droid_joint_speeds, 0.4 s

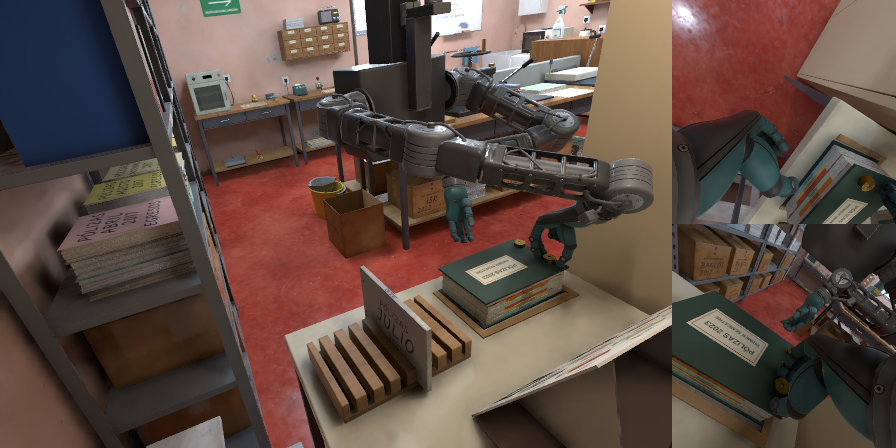R joints 84 2 -96 34 117 -109 -136, 566 -66 86, -1 1 -100, -99 17 1, 32, tips 15 23 124, 24 71 125, 6 71 125, -10 40 66. L joints 64 25 -105 135 17 -82 -99, 342 -55 60, 80 -55 -25, 20 -14 97, 41, tips 15 -19 124, 21 -74 125, 4 -75 125, -13 -75 121. Torso joints 299. Base. Camera 918 -785 569, -78 43 -45, 54 83 -12

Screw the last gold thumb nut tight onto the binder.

[0.00, 0.03, 0.00, 0.05, 0.00, 0.02, 0.05, 0.90, 0.000, 0.027, 0.000, 0.000, -0.031, 0.000, 0.001, -0.028, 0.001, 0.000, 0.000, 0.000, 0.00, -0.01, 0.00, -0.01, 0.00, 0.00, 0.00, 0.58, 0.000, 0.000, 0.000, 0.000, 0.000, 0.000, 0.000, 0.000, 0.000, 0.000, 0.000, 0.000, 0.000, 0.000, 0.000, 0.000]
